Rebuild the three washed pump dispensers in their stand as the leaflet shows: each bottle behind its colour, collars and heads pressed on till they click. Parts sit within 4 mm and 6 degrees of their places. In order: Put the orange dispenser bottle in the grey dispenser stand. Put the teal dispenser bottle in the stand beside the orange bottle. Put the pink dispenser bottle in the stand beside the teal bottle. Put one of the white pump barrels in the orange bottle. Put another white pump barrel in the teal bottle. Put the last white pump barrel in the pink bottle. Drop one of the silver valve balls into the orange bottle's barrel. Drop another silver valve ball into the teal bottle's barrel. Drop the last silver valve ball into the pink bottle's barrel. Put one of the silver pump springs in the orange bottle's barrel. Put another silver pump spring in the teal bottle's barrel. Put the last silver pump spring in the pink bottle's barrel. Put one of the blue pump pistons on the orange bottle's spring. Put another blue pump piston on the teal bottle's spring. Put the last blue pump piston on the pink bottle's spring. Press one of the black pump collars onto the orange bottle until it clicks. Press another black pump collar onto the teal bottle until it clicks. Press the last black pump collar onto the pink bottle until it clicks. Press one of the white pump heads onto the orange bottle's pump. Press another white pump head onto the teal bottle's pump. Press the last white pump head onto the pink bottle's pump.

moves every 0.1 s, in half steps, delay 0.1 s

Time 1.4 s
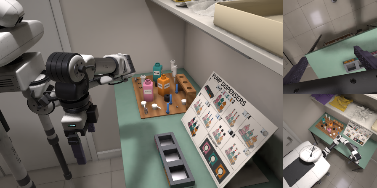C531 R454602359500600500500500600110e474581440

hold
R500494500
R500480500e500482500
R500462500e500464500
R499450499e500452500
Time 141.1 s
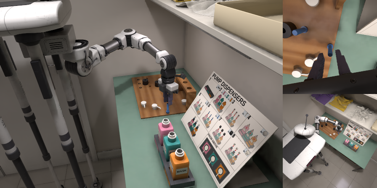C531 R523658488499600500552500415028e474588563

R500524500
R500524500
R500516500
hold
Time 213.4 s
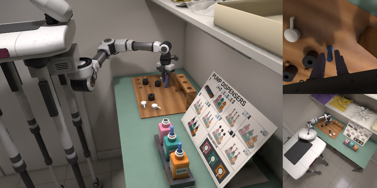C531 R527663558500600500571500430015e439605581

hold
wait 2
R499478493
R498456483
R496448457
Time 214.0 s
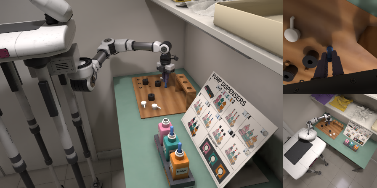C531 R527662558500600500571500430011e439605581

R495454429
R492462405e523478487
R491464392e529478484
R490468388e536476481
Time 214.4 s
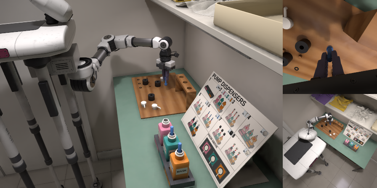C531 R526651542500600500571500430011e443598578

R490470385e541474477
R490470385
R492470386
R490470388
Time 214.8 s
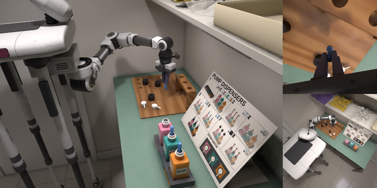C531 R524646522500600501571500430011e450594574

R490470388
R490470385e563490456
R492470386e572506454
R492470386e569498448
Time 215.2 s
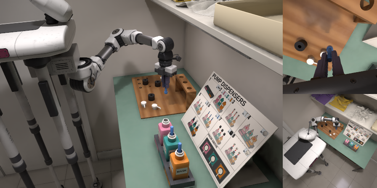C531 R521640499500600501571500430011e461588566

R490468388e563480438
R490468388e559474431
R490470388e566496427
R492472386e566500421
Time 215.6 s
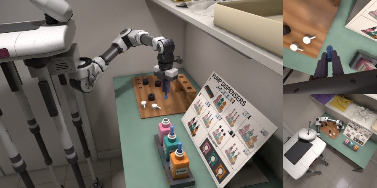C531 R519633476500600501571500430011e474586554

R492472386e558490415
R490470388e546476410
R490470388e542480406
R490470388e546502402
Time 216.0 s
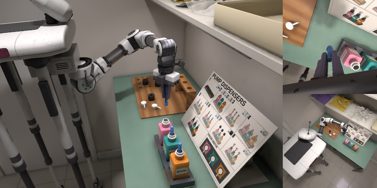C531 R517627452500600500571500430011e486584536

R491474392e542506403
R493494415e529506422
R494510443
R497514473
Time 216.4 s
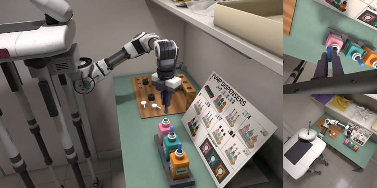C531 R515623431500600500571500430011e494584518

hold
hold
hold
R499510499
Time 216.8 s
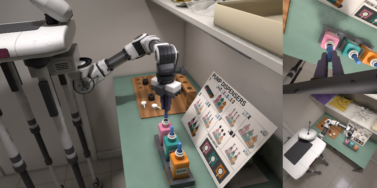C531 R514624428500600500571500430011e495584515

R497520497
R497524497
R499518499
R500510500
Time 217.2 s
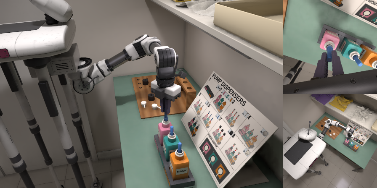C531 R514628427500600500571500430011e495585515

hold
hold
hold
R500514500
R500526500
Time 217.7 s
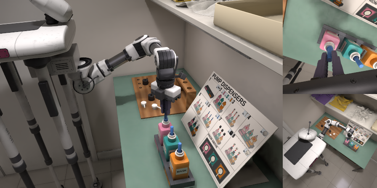C531 R514629427500600500571500430011e495586515

R500530500
R500522500
R500514500
hold
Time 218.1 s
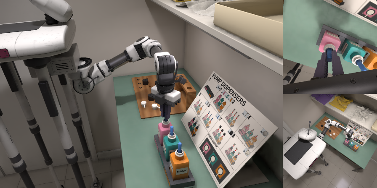C531 R514634427500600500571500430011e496588516

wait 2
R499498501500500500511
hold
R500500500
hold
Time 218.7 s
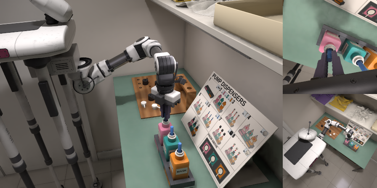C531 R514634428500600500571500430011e496588516

hold
hold
R500488500
R500466500
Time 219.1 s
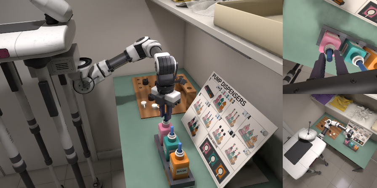C531 R514634427500600500571500430022e496588516

R498452510
R496456528
R493472558500498500535
R490496587e476508581
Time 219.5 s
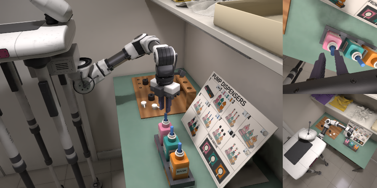C531 R514626431500600500571500430022e494585517

R486512607e470520598
R484522614e462526604
R483524615e452526602
R483524615e447530599
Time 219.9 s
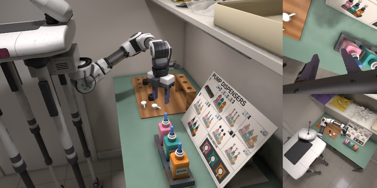C531 R511628452500600500572499430057e488587536

R484526614
R484528614
R486530613
R486534613e412512579
